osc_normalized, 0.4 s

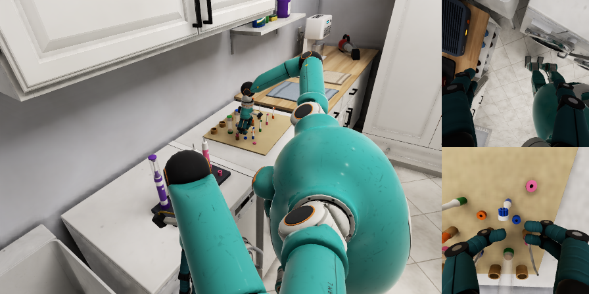R 332 -585 54, 8 -2 -100, 23 97 0, 27, tips 0 -22 129, 12 21 131, -12 21 131. L 246 312 277, 0 1 -100, 0 -100 -1, 126, tips 0 75 145, 12 -74 147, -12 -74 147. Base. Camera 94 605 772, 25 -79 -55, -96 -26 -7

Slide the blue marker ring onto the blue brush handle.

[0.001, 0.000, -0.228, 0.000, 0.000, 0.000, 0.58, 0.000, 0.000, 0.000, 0.000, 0.000, 0.000, 0.000, 0.000, 0.000, 0.000, 0.000, 0.000, 0.000, 0.000, 0.000, -1.00, 0.000, 0.000, 0.000, 0.000, 0.000, 0.000, 0.000, 0.000, 0.000, 0.000, 0.000, 0.000]
